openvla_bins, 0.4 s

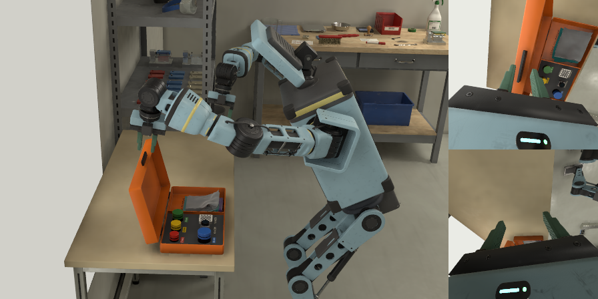R -30 -112 2386, -19 98 11, 98 18 7, 78. L -251 -8 1869, -17 79 60, 98 17 5, 32. Base. Camera 1052, 3 -91 -41

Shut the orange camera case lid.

128 128 128 128 128 128 182 127 129 129 128 128 127 73 128 128 128
